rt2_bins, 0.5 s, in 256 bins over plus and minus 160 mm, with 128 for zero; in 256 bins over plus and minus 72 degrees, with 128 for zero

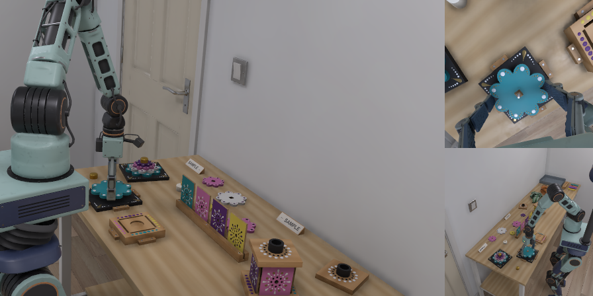R 349 203 37, 1 2 -100, -53 -85 -2, 119. Base. Camera -448 -1085 723, 66 67 -33, 73 -67 10

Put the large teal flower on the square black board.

0 128 128 118 128 128 128 63 128 128 128
